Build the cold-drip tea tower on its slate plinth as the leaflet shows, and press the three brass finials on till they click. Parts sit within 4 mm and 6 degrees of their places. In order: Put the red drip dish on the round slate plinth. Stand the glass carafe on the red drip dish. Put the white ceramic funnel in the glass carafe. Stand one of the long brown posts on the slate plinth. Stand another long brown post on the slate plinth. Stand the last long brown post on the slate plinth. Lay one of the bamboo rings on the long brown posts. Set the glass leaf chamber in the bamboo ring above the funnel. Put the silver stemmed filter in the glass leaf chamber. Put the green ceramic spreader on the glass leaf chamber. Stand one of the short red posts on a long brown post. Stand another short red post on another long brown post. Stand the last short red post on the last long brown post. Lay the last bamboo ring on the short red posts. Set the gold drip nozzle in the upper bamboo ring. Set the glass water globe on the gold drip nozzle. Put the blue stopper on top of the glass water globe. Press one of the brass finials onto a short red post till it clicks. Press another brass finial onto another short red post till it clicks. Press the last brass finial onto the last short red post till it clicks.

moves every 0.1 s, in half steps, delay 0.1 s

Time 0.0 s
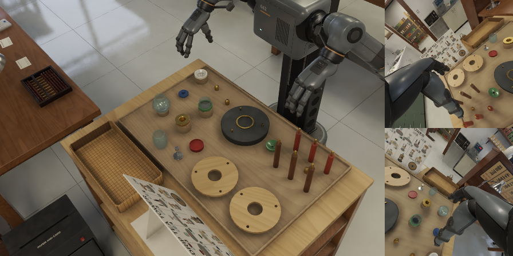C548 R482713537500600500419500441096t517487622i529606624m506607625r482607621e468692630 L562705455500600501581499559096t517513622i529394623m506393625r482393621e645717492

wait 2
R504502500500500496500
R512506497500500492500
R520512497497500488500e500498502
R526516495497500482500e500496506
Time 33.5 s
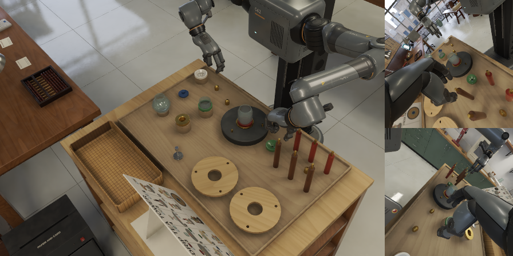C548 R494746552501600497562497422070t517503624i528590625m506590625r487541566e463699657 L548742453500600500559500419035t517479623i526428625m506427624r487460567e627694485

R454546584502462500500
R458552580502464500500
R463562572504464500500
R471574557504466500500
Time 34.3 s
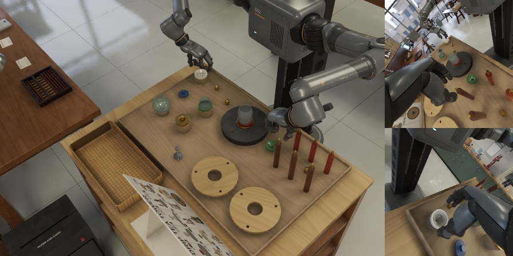C548 R481770576503600499591497459070t517503624i528590625m506590625r487541566e467706670 L548742453500600500559500419035t517479623i526428625m506427624r487460567e627694485

hold
hold
hold
R500516502500500502500
R500532502
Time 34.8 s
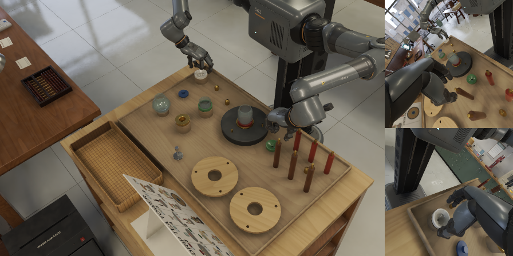C548 R481771576503600499592497460070t517503624i528590625m506590625r487541566e467707669 L548742453500600500559500419035t517479623i526428625m506427624r487460567e627694485

R500538502
R498532500
R500518500
hold
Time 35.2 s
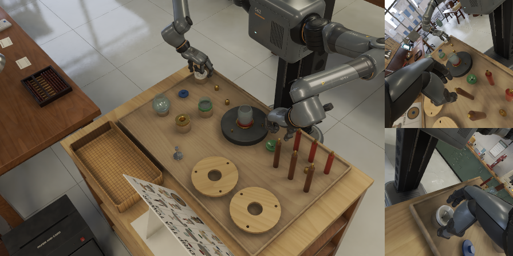C548 R481778577502600499592498460070t517503624i528590625m506590625r487541566e466710669 L548742453500600500559500419035t517479623i526428625m506427624r487460567e627694485

hold
R500500500
hold
hold
Rt500503500i500499500m500497500
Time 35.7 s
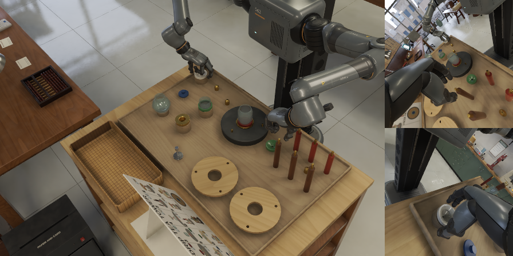C548 R481779577502600499592498460070t517503624i528590625m506590625r487541566e466710669 L548742452500600500559500419035t517479623i526428625m506427624r487460567e627694485

Rt500505500i500497500m500495500
Rt500505500
Rt500505500i500497500m500495500
Rt500505500i500497500m500495500
Ri500496500m500495500
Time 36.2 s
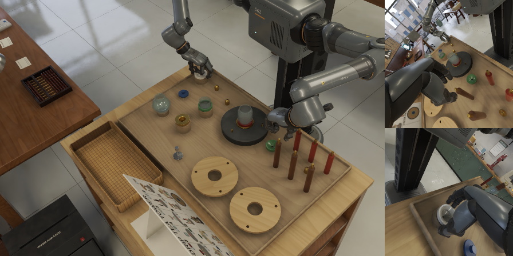C548 R481779577502600499592498460061t517508624i527587625m506585625r487541566e466710669 L548742452500600500559500419035t517479623i526428625m506427624r487460567e627694485

Rt500504500m500495500
Rt500504500i500496500m500495500
Rt500499500i500496500m500500499
Ri500496500
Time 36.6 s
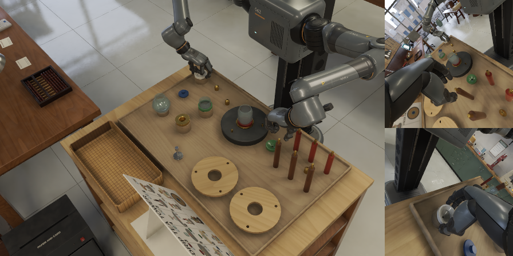C548 R481779577502600499592498460053t517511624i527582625m506580625r487541566e466710669 L548742452500600500559500419035t517479623i526428625m506427624r487460567e627694485

Ri500495500
Ri500495500
Rt500503500i500499499m500499500
Rt500511499i500496499m500496500r500500498
Rt501519498i500493499m500493499r500500497
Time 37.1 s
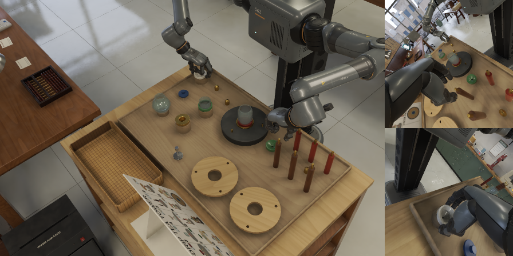C548 R481779577502600499592498460053t517510624i526579625m506581624r487541566e466710669 L548742452500600500559500419035t517479623i526428625m506427624r487460567e627694485

Rt501519498i499491499m500492499
R500496500t502519498i499489499m500490498r500500497
R500482500r500500497
R500466500
